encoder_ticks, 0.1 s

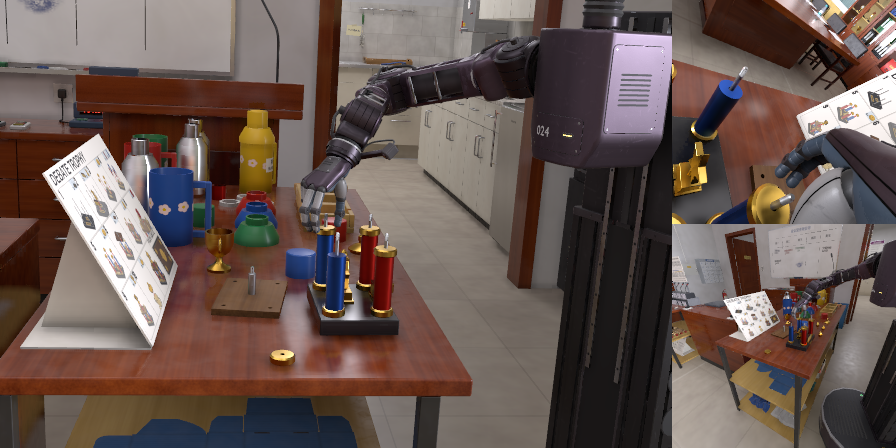R joints 57 68 -74 123 48 -54 41, 450 -194 909, 0 0 -100, 92 39 0, 50, tips 13 8 105, 20 70 105, 5 70 105, -9 34 56, -18 33 49. Torso joints 682. Base. Camera 1051 1065 1245, -43 -87 -23, -90 43 5
2697,2817,1204,3453,2597,1429,2514,50,13,8,105,20,70,105,5,70,105,-9,34,56,-18,33,49,682,0,0,2048

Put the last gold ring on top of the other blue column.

2767,2800,1223,3474,2648,1345,2544,50,13,7,105,20,71,105,5,71,105,-9,34,56,-18,33,49,683,0,0,2048
